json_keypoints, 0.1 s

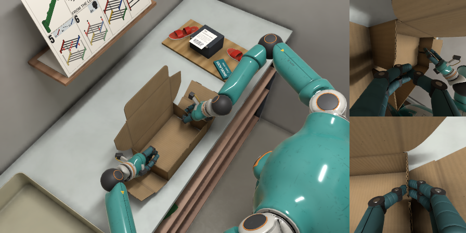R 528 -122 51, 62 -2 -78, -5 -100 -2, 0, tips 0 -8 145, 12 8 146, -12 8 146. L 516 112 86, -4 -83 -55, -2 -55 83, 0, tips 0 7 144, 12 0 145, -12 0 144. Base. Camera 121 565 1195, 32 -47 -82, -83 -56 0
{"right": {"points": [453.3, -119.3, 144.8, 528.4, -111.9, 50.9, 527.4, -131.9, 50.6], "thumb": [0.0, -7.8, 144.8], "index": [11.5, 8.3, 146.4], "middle": [-11.5, 8.1, 146.3]}, "left": {"points": [519.9, 211.6, 151.9, 515.4, 106.1, 93.9, 515.9, 117.2, 77.3], "thumb": [0.0, 6.9, 144.1], "index": [11.5, -0.3, 145.0], "middle": [-11.5, -0.2, 143.7]}, "base": [0.0, 0.0, 0.000]}

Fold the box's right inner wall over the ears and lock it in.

{"right": {"points": [456.1, -119.4, 141.7, 530.5, -112.4, 47.2, 529.4, -132.6, 47.0], "thumb": [0.0, -2.1, 142.4], "index": [11.5, 4.0, 145.2], "middle": [-11.5, 2.6, 143.8]}, "left": {"points": [525.0, 212.1, 138.8, 520.5, 106.6, 80.9, 520.9, 117.6, 64.3], "thumb": [0.0, 5.3, 143.1], "index": [11.5, -2.6, 145.6], "middle": [-11.5, -6.4, 145.8]}, "base": [0.1, 0.1, 0.000]}
